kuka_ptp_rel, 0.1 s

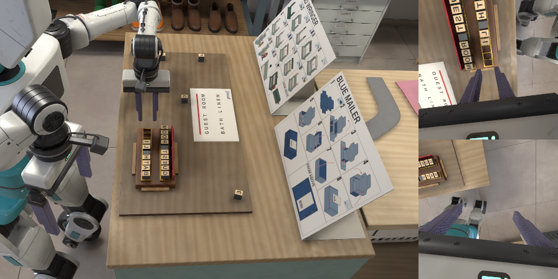R joints 143 49 -102 110 -48 105 -117, 329 -212 1177, 0 0 -100, 0 -100 0, 128. L joints 87 60 -72 132 99 -101 3, 328 224 981, 1 -2 -100, -94 -34 0, 32. Torso joints 350. Base. Camera 639 -565 1893, -9 64 -76, 96 25 10

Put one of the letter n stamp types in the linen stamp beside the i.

R: PTP_REL {A1 -0.01, A2 -0.03, A3 0.00, A4 -0.07, A5 0.00, A6 0.02, A7 -0.03}
L: PTP_REL {A1 -0.33, A2 5.91, A3 0.30, A4 1.20, A5 0.35, A6 0.26, A7 -4.33}
